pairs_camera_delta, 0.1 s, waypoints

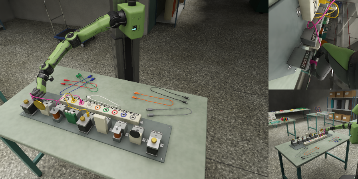R -636 62 1022, -65 74 -19, 69 46 -56, 2, tips 16 35 106, 18 58 108, 6 45 63, -10 43 56. Base. Camera 796, -1 -75 -66

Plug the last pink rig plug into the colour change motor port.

rotation rx=+0.3 ry=-1.2 rz=-1.1 grip=+7 thumb thumb_x=+0 thumb_y=-6 thumb_z=+1 index index_x=-1 index_y=+6 index_z=+0 middle middle_x=+0 middle_y=-1 middle_z=+2 ring ring_x=+0 ring_y=-1 ring_z=+1 | base forward=+0 left=+0 turn_left=+0.0
